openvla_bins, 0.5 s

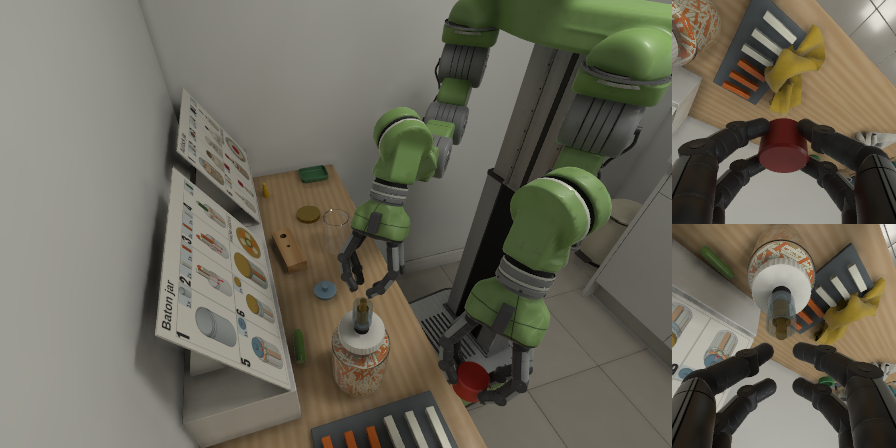R 52 105 615, -21 95 24, 90 28 -34, 16, tips 18 -16 146, 18 16 146, -18 15 146, -18 -15 146. L 188 210 484, -24 90 35, 79 39 -47, 22, tips 19 18 146, 18 -20 146, -18 -21 146, -18 21 146. Base. Camera 796, -1 -75 -66

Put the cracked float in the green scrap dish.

123 150 134 128 128 128 41 128 128 128 128 128 128 128 128 128 128 128 128 128 128 128 128 128 128 15 128 128 128 128 128 128 128 128 128 128 128 128 128 128 128
